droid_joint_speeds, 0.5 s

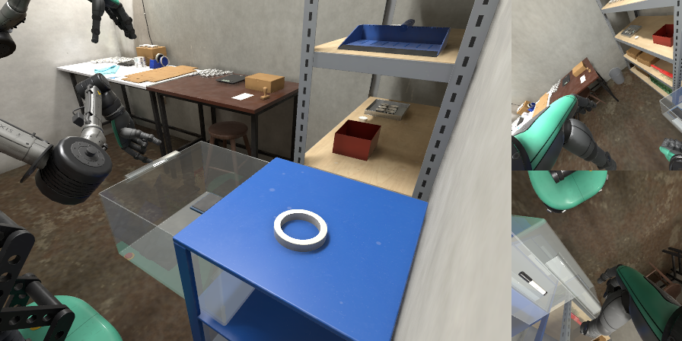R joints 38 31 -50 109 21 -104 -61, 468 -190 218, 43 -74 -52, -1 57 -82, 54, tips 15 0 124, 15 94 125, 6 44 74, -10 41 66, -21 40 59. L joints 85 7 -52 88 39 -110 55, 532 -32 513, 0 0 -100, -100 0 0, 96, tips 15 12 123, 21 -106 124, 4 -106 125, -13 -107 122, -28 -104 102. Torso joints 292. Camera 2 -873 605, 71 48 -51, 56 -83 -1

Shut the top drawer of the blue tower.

[-0.03, 0.08, 0.04, 0.04, 0.03, 0.03, -0.03, 0.44, 0.000, 0.000, 0.000, 0.000, 0.000, 0.000, 0.000, 0.000, 0.000, 0.000, 0.000, 0.000, 0.000, 0.000, 0.000, 0.00, 0.00, 0.00, 0.00, 0.00, 0.00, 0.00, 0.00, 0.000, 0.000, 0.000, 0.000, 0.000, 0.000, 0.000, 0.000, 0.000, 0.000, 0.000, 0.000, 0.000, 0.000, 0.000, 0.000]
